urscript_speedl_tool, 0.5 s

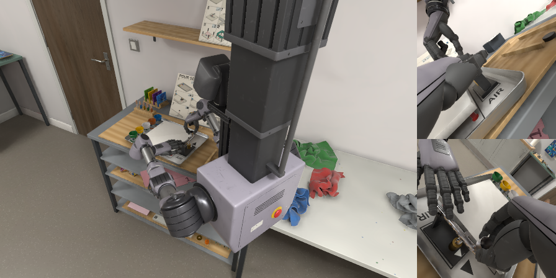R -77 901 1225, 0 100 0, -98 0 21, 13, tips 15 33 124, 22 62 125, 5 61 125, -12 43 56, -28 40 51. L -184 992 1100, 36 89 27, -73 45 -52, 29, tips 56 -104 74, 30 -143 97, 5 -153 102, -20 -145 98, -44 -122 85. Base. Camera 1019, 1 61 79, 100 -2 0

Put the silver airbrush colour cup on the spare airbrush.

speedl(in_tool([0.000, 0.002, 0.001, 0.00, 0.01, 1.67]), a=5) # right
rq_move(254) # right
set_thumb([0.000, 0.000, 0.000]) # right
set_index([0.000, -0.002, -0.002]) # right
set_middle([0.000, 0.000, 0.000]) # right
set_ring([0.000, 0.000, 0.000]) # right
set_little([0.000, 0.000, 0.000]) # right
speedl(in_tool([0.000, 0.000, 0.000, 0.00, 0.00, 0.00]), a=5) # left
rq_move(216) # left
set_thumb([0.000, 0.000, 0.000]) # left
set_index([0.000, 0.000, 0.000]) # left
set_middle([0.000, -0.002, 0.000]) # left
set_ring([0.000, 0.000, 0.000]) # left
set_little([0.000, 0.000, 0.000]) # left
set_base([0.000, 0.000, 0.000])
